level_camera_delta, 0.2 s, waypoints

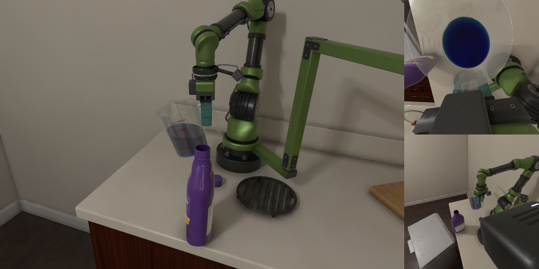R 26 328 767, 7 100 0, 5 0 100, 26. Camera 552, 2 44 90, 100 -4 0

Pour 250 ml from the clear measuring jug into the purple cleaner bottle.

R542477476499502491474
